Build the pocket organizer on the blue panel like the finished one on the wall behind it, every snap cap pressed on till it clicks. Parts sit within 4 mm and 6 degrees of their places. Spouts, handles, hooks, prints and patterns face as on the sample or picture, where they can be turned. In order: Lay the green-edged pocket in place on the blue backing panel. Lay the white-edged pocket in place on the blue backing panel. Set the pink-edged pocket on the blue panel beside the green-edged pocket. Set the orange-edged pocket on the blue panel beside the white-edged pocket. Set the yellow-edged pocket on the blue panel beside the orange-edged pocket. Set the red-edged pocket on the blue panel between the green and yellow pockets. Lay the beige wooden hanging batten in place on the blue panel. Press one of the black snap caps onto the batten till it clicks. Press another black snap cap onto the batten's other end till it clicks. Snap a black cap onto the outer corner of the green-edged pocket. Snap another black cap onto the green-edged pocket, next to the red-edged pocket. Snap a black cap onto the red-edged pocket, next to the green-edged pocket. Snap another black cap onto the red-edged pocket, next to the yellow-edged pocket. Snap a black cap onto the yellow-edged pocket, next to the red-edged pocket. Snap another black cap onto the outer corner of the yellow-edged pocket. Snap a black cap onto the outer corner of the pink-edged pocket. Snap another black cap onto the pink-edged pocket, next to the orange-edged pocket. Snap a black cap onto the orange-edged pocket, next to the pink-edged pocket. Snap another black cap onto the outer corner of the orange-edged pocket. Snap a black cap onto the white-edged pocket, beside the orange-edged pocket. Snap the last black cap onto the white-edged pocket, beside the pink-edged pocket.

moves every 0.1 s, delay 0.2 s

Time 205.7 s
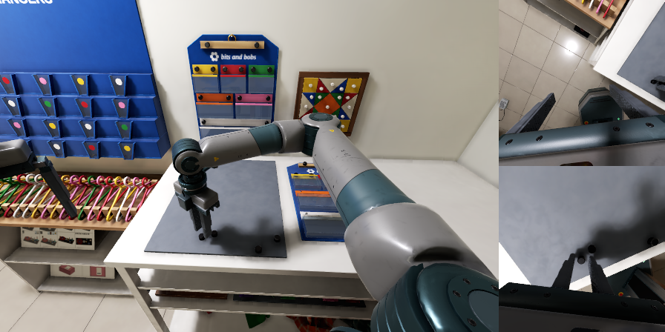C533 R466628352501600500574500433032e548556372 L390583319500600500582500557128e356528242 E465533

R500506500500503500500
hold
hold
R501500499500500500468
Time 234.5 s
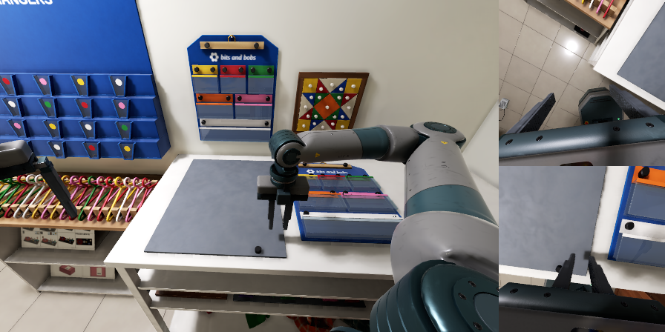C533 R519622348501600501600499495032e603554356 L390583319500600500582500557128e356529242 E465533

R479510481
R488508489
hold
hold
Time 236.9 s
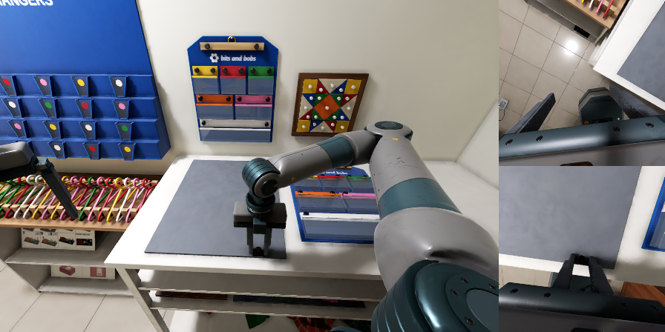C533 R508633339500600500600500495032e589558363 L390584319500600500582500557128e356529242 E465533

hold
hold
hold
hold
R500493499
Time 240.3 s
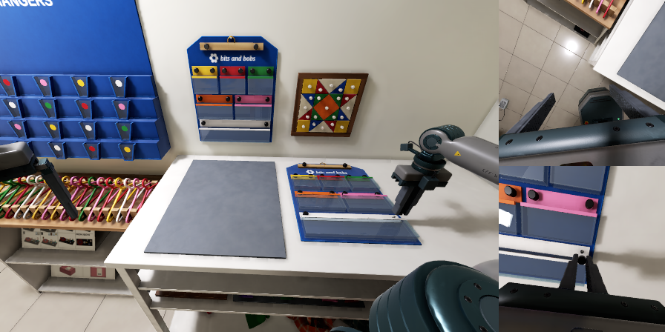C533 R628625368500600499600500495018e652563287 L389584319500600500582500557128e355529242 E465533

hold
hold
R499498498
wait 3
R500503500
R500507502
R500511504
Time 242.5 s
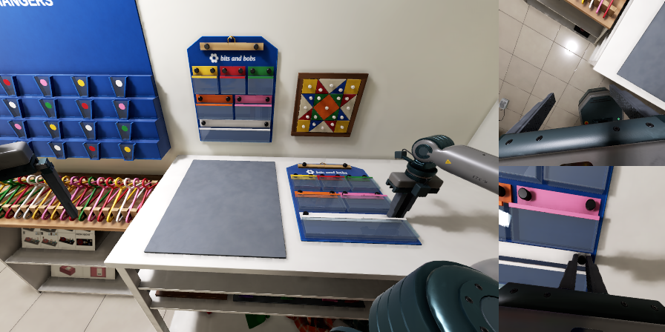C533 R628633370500600500600500495018e652564289 L390584319500600500582500557128e356529242 E465533

R500515498
R500514498
R500508498
R500502498
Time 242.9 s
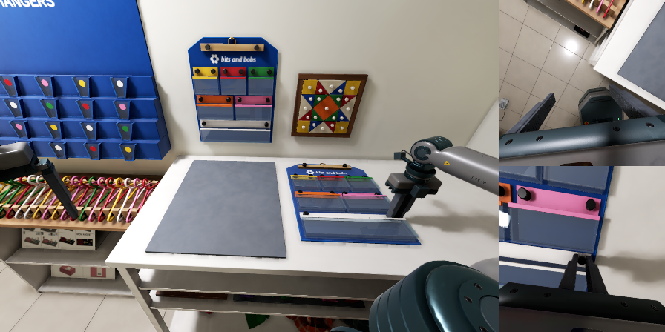C533 R628633371500600500600500495018e652564290 L390584320500600500582500557128e356529243 E465533

R500499498
R500497498
hold
hold
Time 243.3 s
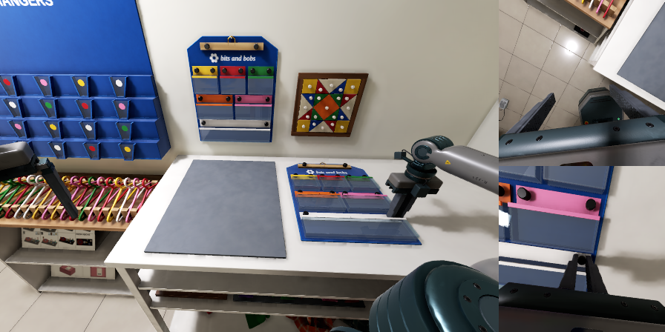C533 R628633370500600500600500495018e652564288 L390584319500600500582500557128e356529242 E465533

hold
R500497499500500500511
hold
hold
hold
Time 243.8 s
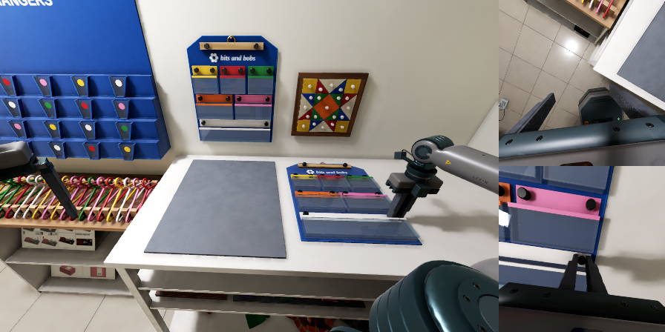C533 R628633370500600500600500495029e652564288 L389584319500600500582500557128e355529242 E465533

R499498499
R499494499
R499487498e500501500
R500475498e500501500
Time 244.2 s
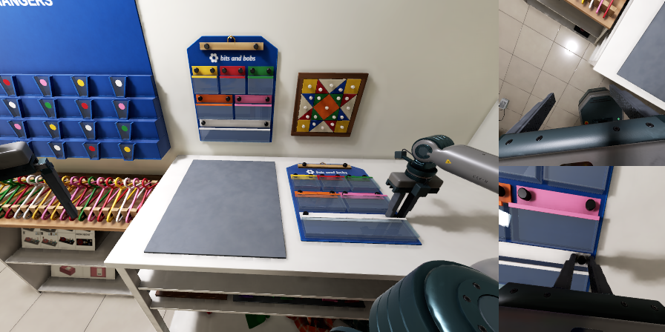C533 R628632370500600500600500495029e652563288 L389584319500600500582500557128e355529242 E465533

R500463499500500500540e499500504
R500450499500500500540e499494506
R500442499500500500526e500481506
R500440498e499472506 Le500502501
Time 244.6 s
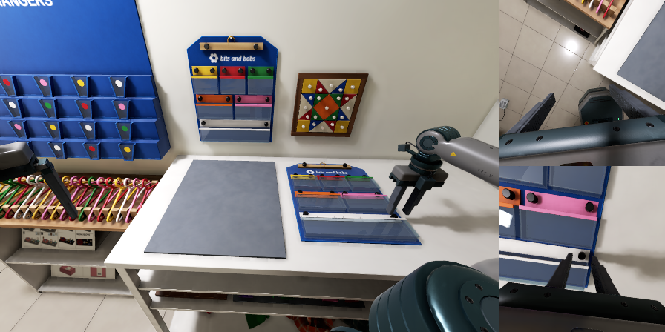C533 R628622370500600500600500495069e651564289 L389584319500600500582500557128e355529242 E465533

R500443498e498467506
R499451499e498468505
R499460499e498474504
R499471499e498480503
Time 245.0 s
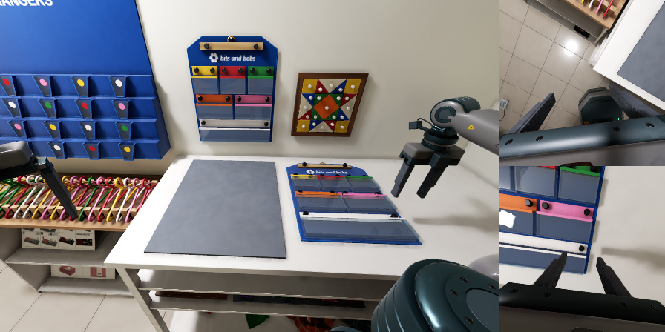C533 R628603370500600500600500495070e651554290 L389584319500600500582500557128e355529242 E465533

R499480499e498485503
R499489499e499491501
Re499495502
hold
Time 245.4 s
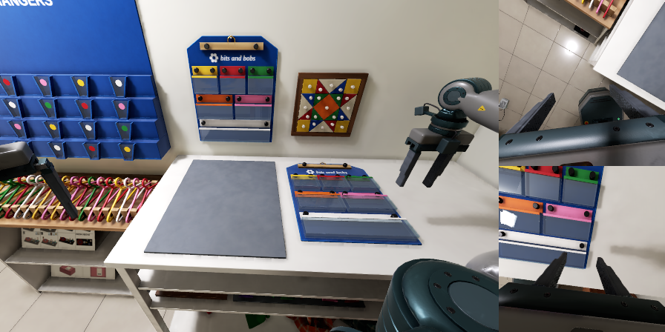C533 R628595370500600500600500495070e651548291 L390584319500600500582500557128e355529242 E465533

hold
hold
hold
hold
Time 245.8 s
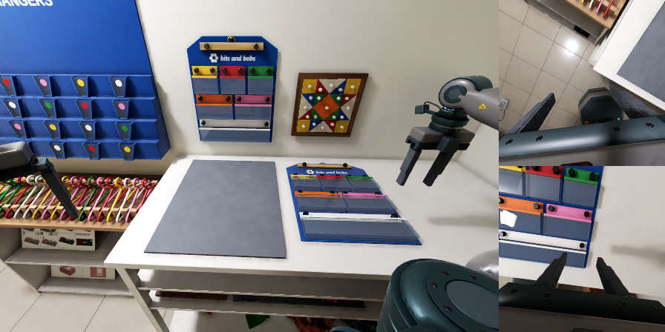C533 R628595370500600500600500495070e651547291 L389584319500600500582500557128e355529242 E465533

hold
hold
hold
hold
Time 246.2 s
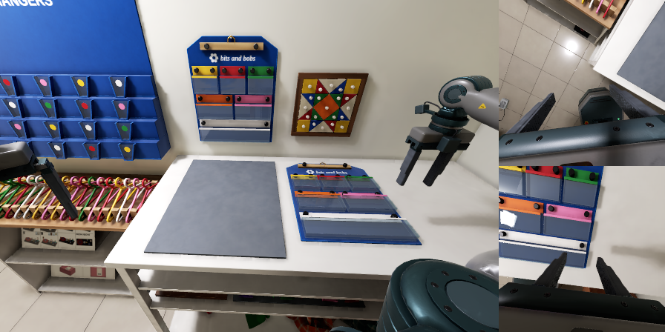C533 R628595370500600499600500495070e651547291 L389584319500600500582500557128e355529242 E465533

hold
hold
hold
hold
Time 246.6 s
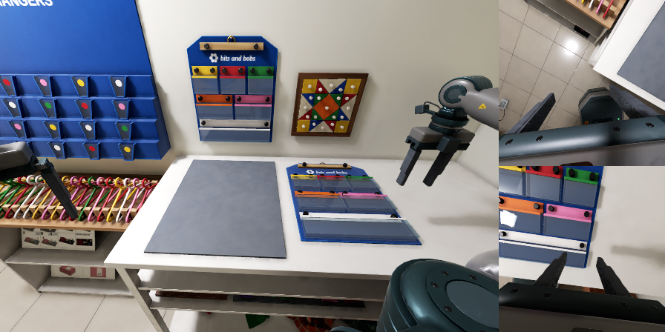C533 R628595370500600499600500495070e651547291 L389584319500600500582500557128e355529242 E465533

done
